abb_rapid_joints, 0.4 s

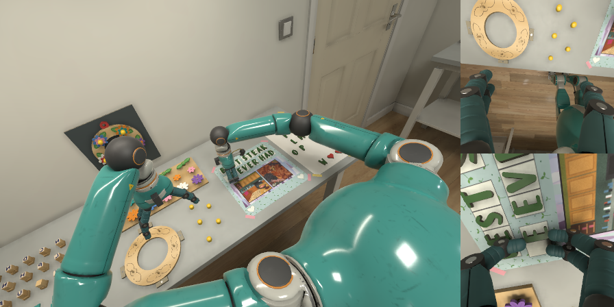R joints 117 23 -72 63 -93 92 78, 568 64 3, -1 -1 -100, -97 23 1, 27, tips 0 -24 130, 12 22 131, -12 19 130. L joints 106 101 -37 115 -60 115 -39, 385 339 235, 0 -1 -100, 0 -100 1, 126, tips 0 75 145, 12 -74 147, -12 -74 147. Torso joints 344. Base. Camera 10 298 717, 66 -30 -69, -55 -82 -17
T_ROB_R: MoveAbsJ [117.0,22.8,-71.7,62.6,-93.4,92.1,78.4], vmax, fine, tool0;
T_ROB_R: g_MoveTo 27.3;
T_ROB_R: Set_thumb [0.0,-23.9,129.7];
T_ROB_R: Set_index [11.5,22.1,131.2];
T_ROB_R: Set_middle [-11.5,19.1,129.7];
T_ROB_L: MoveAbsJ [105.5,100.6,-36.9,114.7,-60.1,115.0,-38.9], vmax, fine, tool0;
T_ROB_L: g_MoveTo 126.1;
T_ROB_L: Set_thumb [0.0,75.1,145.4];
T_ROB_L: Set_index [11.5,-74.0,146.6];
T_ROB_L: Set_middle [-11.5,-74.0,146.6];
Set_torso [344.3];
Set_base [0.0,0.0,0.0];

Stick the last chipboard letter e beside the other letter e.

T_ROB_R: MoveAbsJ [116.9,22.7,-71.8,62.5,-93.5,91.9,78.3], vmax, fine, tool0;
T_ROB_R: g_MoveTo 31.1;
T_ROB_R: Set_thumb [0.0,-26.0,129.7];
T_ROB_R: Set_index [11.5,25.1,130.9];
T_ROB_R: Set_middle [-11.5,21.1,129.7];
Set_base [0.1,0.0,0.0];
